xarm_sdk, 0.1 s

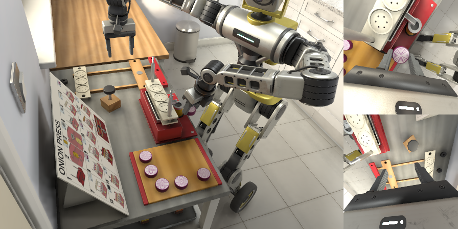R 453 -313 237, 0 1 -100, 92 -40 0, 72. L 377 4 127, -2 -34 -94, -100 7 0, 43. Base. Camera 990 495 801, -54 -51 -67, -73 68 6
right.set_servo_cartesian([453.2, -313.2, 237.1, -179.9, -0.4, 66.5])
right.set_gripper_position(559)
left.set_servo_cartesian([376.7, 3.7, 127.1, -179.9, -19.7, -94.0])
left.set_gripper_position(335)
base.move(0.0, 0.0, 0.0)

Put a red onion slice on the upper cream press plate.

right.set_servo_cartesian([455.9, -351.1, 261.4, -180.0, -0.2, 66.4])
left.set_servo_cartesian([370.9, -51.7, 142.6, -180.1, -19.9, -93.9])
left.set_gripper_position(321)
